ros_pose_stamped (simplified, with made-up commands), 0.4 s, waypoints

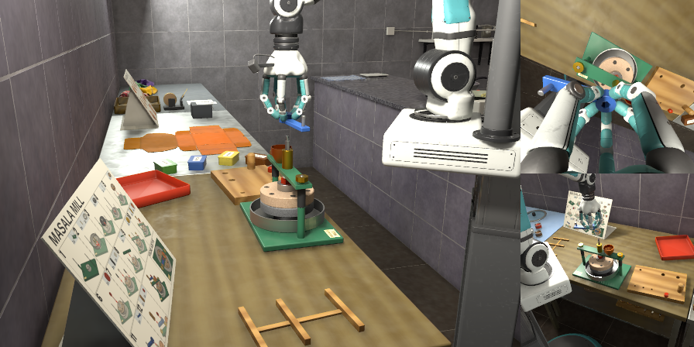R 403 180 1158, 0 1 -100, 14 -99 -1, 26, tips 0 -22 147, 19 -8 145, 11 16 145, -13 16 146, -23 -4 146. Base. Camera 12 1288 1375, 37 -88 -30, -93 -38 -1
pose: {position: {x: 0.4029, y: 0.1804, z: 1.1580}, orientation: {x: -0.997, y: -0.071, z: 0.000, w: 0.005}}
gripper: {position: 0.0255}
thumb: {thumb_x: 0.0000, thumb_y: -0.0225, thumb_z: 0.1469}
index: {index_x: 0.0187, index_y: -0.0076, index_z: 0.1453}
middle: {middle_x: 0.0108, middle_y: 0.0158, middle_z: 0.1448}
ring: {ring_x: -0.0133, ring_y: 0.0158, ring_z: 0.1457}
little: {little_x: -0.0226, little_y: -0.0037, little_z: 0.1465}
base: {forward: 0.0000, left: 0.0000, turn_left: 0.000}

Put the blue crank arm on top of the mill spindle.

pose: {position: {x: 0.4125, y: 0.1399, z: 1.1457}, orientation: {x: -1.000, y: -0.002, z: 0.001, w: 0.003}}
gripper: {position: 0.0107}
thumb: {thumb_x: -0.0005, thumb_y: 0.0016, thumb_z: 0.1323}
index: {index_x: -0.0023, index_y: 0.0064, index_z: 0.1303}
middle: {middle_x: -0.0036, middle_y: -0.0037, middle_z: 0.1299}
ring: {ring_x: 0.0042, ring_y: -0.0059, ring_z: 0.1285}
little: {little_x: 0.0114, little_y: -0.0142, little_z: 0.1260}
base: {forward: 0.0001, left: 0.0000, turn_left: 0.000}
